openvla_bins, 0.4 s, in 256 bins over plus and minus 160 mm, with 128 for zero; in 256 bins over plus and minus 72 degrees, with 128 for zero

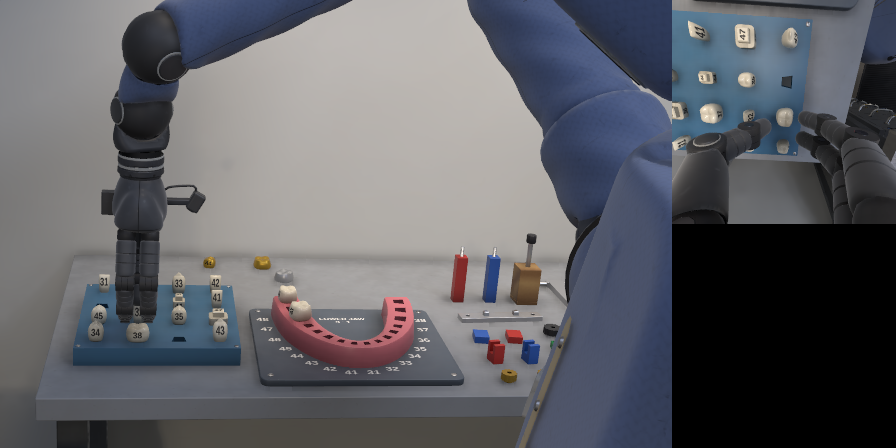R -269 103 1418, -8 95 30, 14 31 -94, 33, tips 0 -28 176, 15 28 178, -15 27 178. Base. Camera 1420, 7 -95 -30

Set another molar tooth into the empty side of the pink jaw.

127 141 133 129 128 128 55 128 128 128 128 128 128 128 128 128 128 128 128
